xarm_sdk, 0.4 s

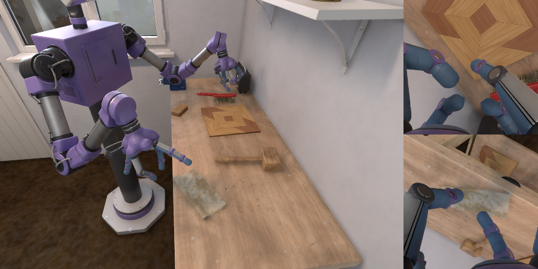R 562 -338 158, 43 -7 -90, -7 99 -11, 38, tips 0 -29 179, 144 0 159, 0 29 179, -146 0 157. L 646 379 189, 36 -10 -93, -78 -59 -23, 21, tips 0 13 184, 34 0 132, 0 -27 135, -34 0 132. Camera 906 -767 754, -28 73 -63, 93 37 1
right.set_servo_cartesian([562.1, -338.1, 158.4, -173.0, 24.9, -172.9])
right.set_gripper_position(166)
right.move_thumb(0.0, -29.0, 179.0)
right.move_index(144.1, 0.0, 159.3)
right.move_middle(-0.3, 28.7, 178.9)
right.move_ring(-145.8, 0.0, 157.2)
left.set_servo_cartesian([645.6, 378.7, 189.0, -165.8, -16.6, -57.1])
left.set_gripper_position(91)
left.move_thumb(0.0, 13.1, 183.9)
left.move_index(33.9, -0.1, 132.3)
left.move_middle(0.2, -27.4, 134.8)
left.move_ring(-34.5, 0.2, 132.4)

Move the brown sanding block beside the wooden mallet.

right.set_servo_cartesian([562.2, -338.1, 158.4, -173.0, 24.9, -172.9])
right.set_gripper_position(167)
right.move_thumb(0.0, -29.5, 178.5)
right.move_index(146.1, 0.0, 157.4)
right.move_middle(-0.2, 28.6, 178.9)
right.move_ring(-145.5, 0.0, 157.6)
left.set_servo_cartesian([645.6, 378.9, 189.0, -165.8, -16.6, -57.1])
left.set_gripper_position(177)
left.move_thumb(0.0, 33.1, 188.2)
left.move_index(34.0, -0.1, 132.2)
left.move_middle(0.2, -28.9, 142.1)
left.move_ring(-34.7, 0.2, 132.3)
